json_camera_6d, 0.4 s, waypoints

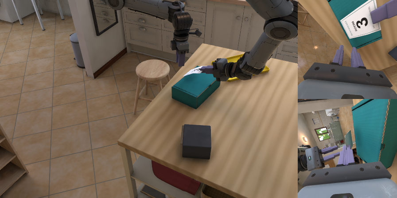R 261 -141 1305, -69 -9 72, 32 85 42, 0. L 150 -179 1316, 4 75 66, 20 64 -74, 26. Base. Camera 904, -7 -76 -64
{"right": {"position": [0.261, -0.141, 1.305], "rotation": [0.646, -0.523, 0.556, 0.324, 0.847, 0.421], "gripper": 0.000}, "left": {"position": [0.150, -0.179, 1.316], "rotation": [0.979, -0.161, 0.122, 0.197, 0.642, -0.741], "gripper": 0.026}, "base": [0.000, 0.000, 0.000]}

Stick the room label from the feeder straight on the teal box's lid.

{"right": {"position": [0.269, -0.109, 1.325], "rotation": [0.633, -0.531, 0.563, 0.330, 0.843, 0.424], "gripper": 0.000}, "left": {"position": [0.163, -0.171, 1.324], "rotation": [0.979, -0.161, 0.122, 0.198, 0.642, -0.741], "gripper": 0.026}, "base": [0.000, 0.000, 0.000]}
